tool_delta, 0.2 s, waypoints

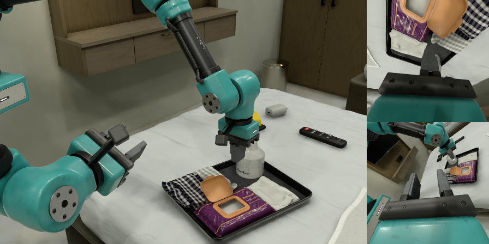R -107 334 607, 50 0 86, 75 50 -44, 40. L 135 531 884, 3 100 0, -75 2 66, 0. Camera 1170, -1 44 90, 100 2 0

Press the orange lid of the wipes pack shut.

R499500500501499499499 L512529499498502527500
